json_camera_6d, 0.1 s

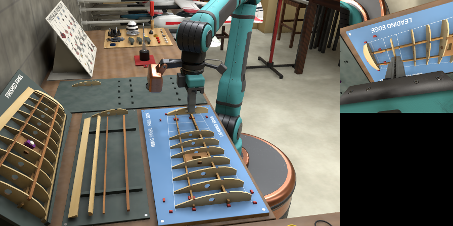R 66 -17 987, 0 87 49, 15 48 -86, 2. Camera 538, 0 -87 -49
{"arm": {"position": [0.066, -0.017, 0.987], "rotation": [0.989, -0.068, 0.130, 0.147, 0.485, -0.862], "gripper": 0.002}}

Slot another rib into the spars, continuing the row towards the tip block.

{"arm": {"position": [0.071, 0.011, 0.987], "rotation": [0.989, -0.070, 0.128, 0.146, 0.478, -0.866], "gripper": 0.000}}
